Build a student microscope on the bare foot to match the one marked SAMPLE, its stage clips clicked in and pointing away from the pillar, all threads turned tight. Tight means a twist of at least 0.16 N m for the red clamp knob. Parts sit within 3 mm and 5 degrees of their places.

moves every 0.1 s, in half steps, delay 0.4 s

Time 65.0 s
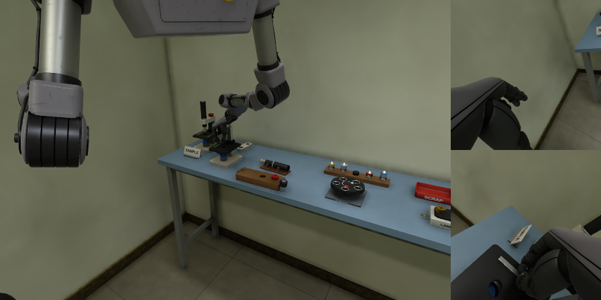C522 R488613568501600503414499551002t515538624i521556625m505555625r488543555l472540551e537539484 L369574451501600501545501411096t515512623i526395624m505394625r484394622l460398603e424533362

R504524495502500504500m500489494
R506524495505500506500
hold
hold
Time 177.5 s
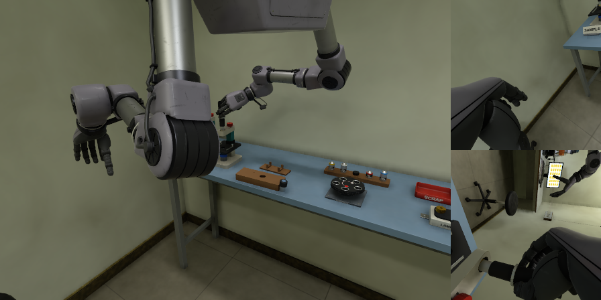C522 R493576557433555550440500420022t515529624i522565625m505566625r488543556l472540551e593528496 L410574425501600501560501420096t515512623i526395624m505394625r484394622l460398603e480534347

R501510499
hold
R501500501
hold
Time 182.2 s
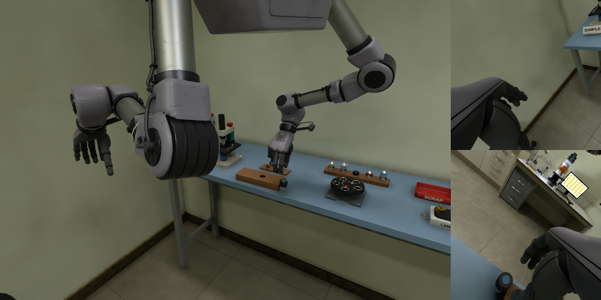C522 R550614486499600501442500419041t515519624i523575625m505575625r489540566l473537559e608524457 L410574425501600501560501420096t515512623i526395624m505394625r484394622l460398603e480534347

hold
R499500501
hold
R500500503
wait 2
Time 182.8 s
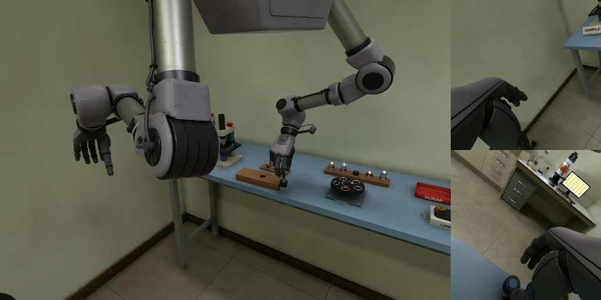C522 R550615485500600500442500419041t515519624i523575625m505575625r489540566l473537559e606525455 L410574425501600501560501420096t515512623i526395624m505394625r484394622l460398603e480534347

hold
R499520499
R497540497
R497544497
R500538500t500502500i500499500m500498500
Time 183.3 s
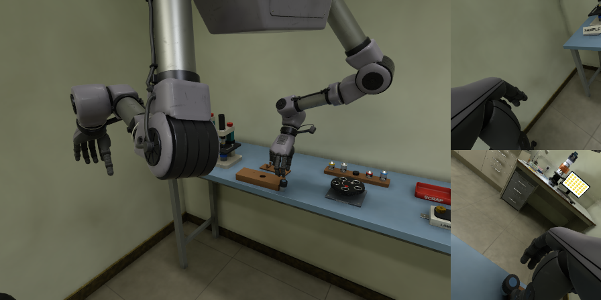C522 R550615485500600500442500419041t515519624i523575625m505575625r489540566l473537559e606525456 L410574425501600501560501420096t515512623i526395624m505394625r484394622l460398603e480534347

R500530500t500501500i500501500m500499499
R500520500t501509499i500496500m500495499r500500499l500500499
R500512500t500501500i500499500m500499500r500499500l500501500
Rt500502500r500499500
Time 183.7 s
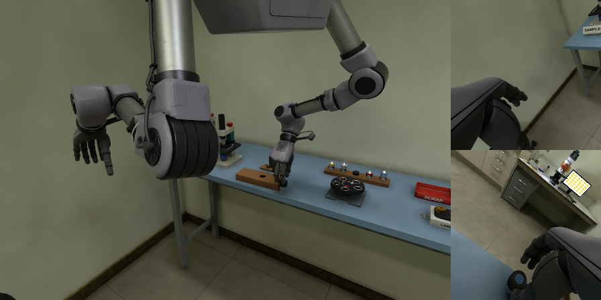C522 R550624485500600500442500419041t515519624i523575625m505575625r489540566l473537559e601529455 L410574425501600501560501420096t515512623i526395624m505394625r484394622l460398603e480534347

Rt500510498i500495499m500495499r500500498l500500499
Rt500499500i500499500m500499500r500501500l500499500
Rt500501500i500497500m500496500
Rt500495502i500495501m500501501r500500501l500500501
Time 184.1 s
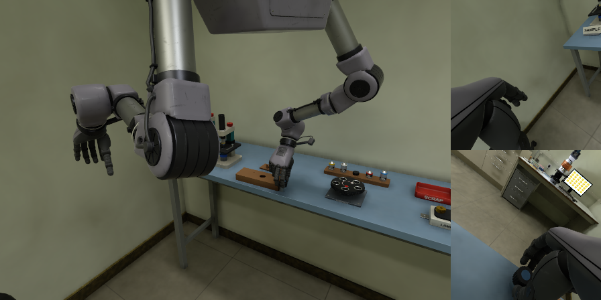C522 R550627485500600500442500419034t515523624i523573625m505572625r489540566l473538559e599530455 L410574425501600501560501420096t515512623i526395624m505394625r484394622l460398603e480534347

Rt500497501i499491501
Rt500506499i500498500m500496499
Rt502525493i499491497m500486496r500500498l500500498
Rt500501500i500498499m500497500r500500501l500501500
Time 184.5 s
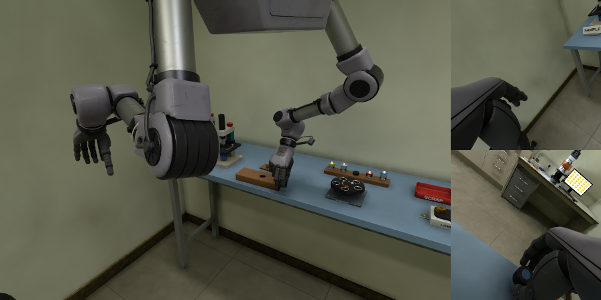C522 R550627485500600500442500419030t515525624i523570625m505569625r489540566l473537559e599530455 L410574425501600501560501420096t515512623i526395624m505394625r484394622l460398603e480534347

Rt500503499i500495499m500498499r500500501l500500501
Rt502519494i499488497m500491496r500500499l500500499
Rt504536485i499482494m500484493r500500497l500500497
Rt505540481i498480492m500482492l500500497
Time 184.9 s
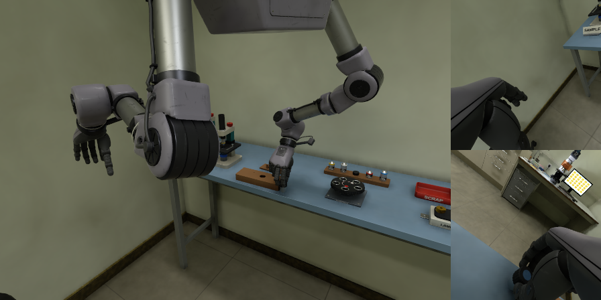C522 R550627485500600500442500419023t515528624i522566625m505566625r489540565l473538559e599530455 L410574425501600501560501420096t515512623i526395624m505394625r484394622l460398603e480534347

Rt505539482i498478492m500482492r500500497l500500498
Rm500481492r500500497l500500498
Rl500500498
Rr500500497l500500498
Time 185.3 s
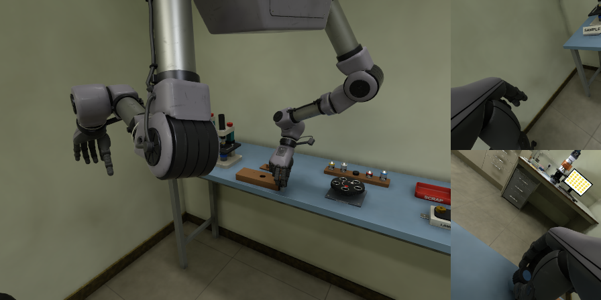C522 R550627485500600500442500419021t515528623i522564625m505565624r489540564l473538557e599530455 L410574425501600501560501420096t515512623i526395624m505394625r484394622l460398603e480534347

Rt505537483i498479492m500482492l500501498
Rt505536484i498480492m500483492r500501497l500501498
Rt505535485l500501498
R501498499t505534485i498481493m500484493r500501498l500501498
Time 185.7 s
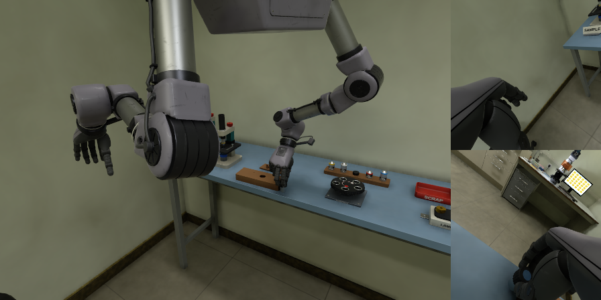C522 R550627485500600500442500419021t515529624i522564625m505565625r489540561l473538555e599530455 L410574425501600501560501420096t515512623i526395624m505394625r484394622l460398603e480534347

Rr500501498
Rt505534486l500501499
hold
hold
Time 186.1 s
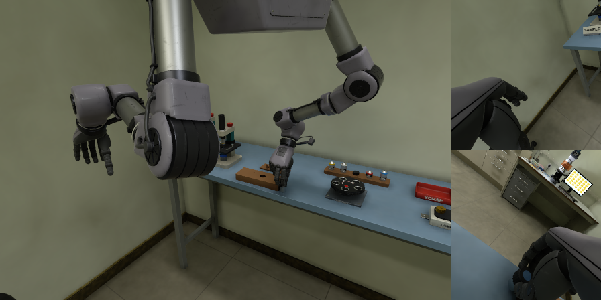C522 R550627485500600500442500419021t515528624i522564625m505565625r488541558l473539552e599530455 L410574425501600501560501420096t515512623i526395624m505394625r484394622l460398603e480534347

R500480500
R499454501
R497428506
R488410514500504500500
R472406535500508500500
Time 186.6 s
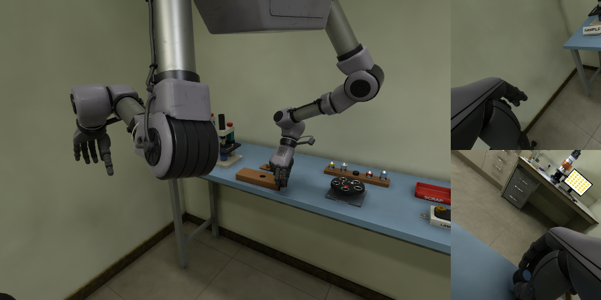C522 R550627485500600500442500419021t515528624i522564625m505565625r488542556l472540551e599530455 L410574425501600501560501420096t515512623i526395624m505394625r484394622l460398603e480534347

R457412551500510500500t505533486i499482493r500501500
R443426568500514500500
R437440576500516500500
R433446580500518500500
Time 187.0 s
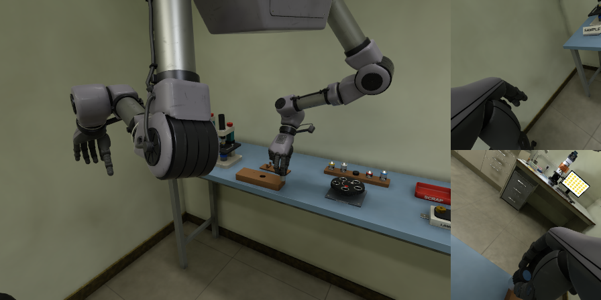C522 R548610487501600501440501420021t515528624i522564625m505565625r488542556l472540551e609523459 L410574425501600501560501420096t515512623i526395624m505394625r484394622l460398603e480533347

R433448580500518500500
R433448580500518500500
R434446581501518501500
R432446583503518500500
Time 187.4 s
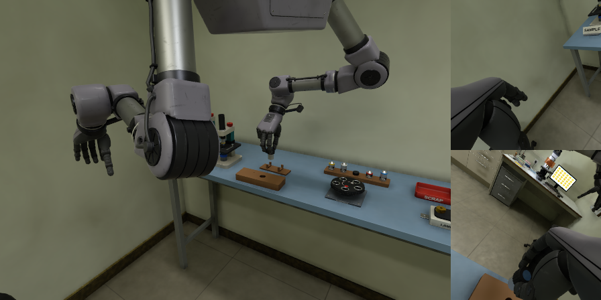C522 R538596500501600501433501426021t515528624i522564625m505565625r488543556l472540551e609524470 L410574425501600501560501420096t515512623i526395624m505394625r484394622l460398603e480534347

R434450579501516499500
R431448579500516500500
R434446581503518500500
R434446581503518500500
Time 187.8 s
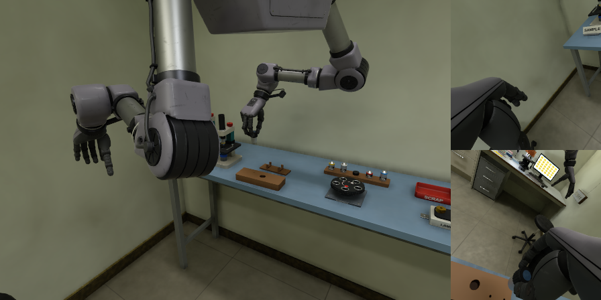C522 R523584518501600501424501436021t515528624i522564625m505565625r488543556l472540551e600528484 L410574425500600501560501420096t515512623i526395624m505394625r484394622l460398603e480534347

R434448579501516499500
R440454570501514499500
R446462565501514499500
R459480550501512499500
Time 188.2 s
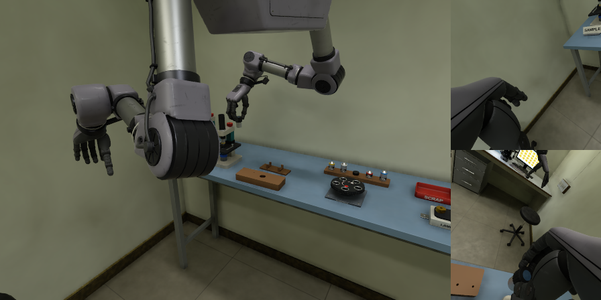C522 R508572535502600502416502446021t515528624i522564625m505565625r488543556l472540551e585532496 L410574425500600501560501420096t515512623i526395624m505394625r484394622l460398603e480534347

R471494536503508500500
R482500519501504501500
hold
hold
